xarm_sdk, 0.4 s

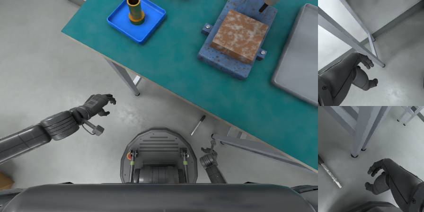R 101 -341 174, 15 16 -98, -28 -94 -19, 26, tips 15 27 124, 24 68 125, 6 68 125, -10 40 66, -21 39 59. L 370 246 470, -4 -1 -100, -94 35 4, 40, tips 15 -19 124, 23 -74 125, 6 -74 125, -10 -40 66, -21 -39 60. Base. Head 0 52. Camera 290 1 998, 16 0 -99, 0 -100 0
right.set_servo_cartesian([100.7, -340.6, 174.2, -168.8, -5.8, -17.6])
right.set_gripper_position(232)
right.move_thumb(15.3, 26.9, 123.8)
right.move_index(23.7, 68.4, 125.0)
right.move_middle(6.1, 67.9, 124.8)
right.move_ring(-10.0, 40.2, 65.7)
right.move_little(-21.1, 39.2, 59.2)
left.set_servo_cartesian([370.3, 246.1, 469.9, 177.9, -1.4, -110.5])
left.set_gripper_position(353)
left.move_thumb(15.2, -19.2, 124.0)
left.move_index(23.3, -73.8, 125.1)
left.move_middle(6.1, -74.4, 124.8)
left.move_ring(-10.0, -39.9, 65.9)
left.move_little(-21.3, -38.9, 59.9)
base.move(0.0, 0.0, 0.0)
head.move(-0.1, 52.0)

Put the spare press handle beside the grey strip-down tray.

right.set_servo_cartesian([169.0, -330.8, 120.7, -168.2, -2.3, -27.8])
right.set_gripper_position(104)
right.move_thumb(15.6, 32.7, 122.2)
right.move_index(23.4, 64.0, 124.0)
right.move_middle(6.1, 63.6, 123.8)
right.move_ring(-10.1, 40.3, 64.8)
right.move_little(-20.9, 39.1, 58.9)
left.set_servo_cartesian([370.1, 246.0, 469.2, 177.8, -1.4, -110.5])
left.set_gripper_position(357)
left.move_thumb(15.3, -18.9, 124.0)
left.move_index(23.3, -74.0, 125.1)
left.move_middle(6.0, -74.6, 124.8)
left.move_ring(-10.0, -40.4, 65.6)
left.move_little(-21.1, -38.9, 60.2)
base.move(0.1, -0.1, 0.0)
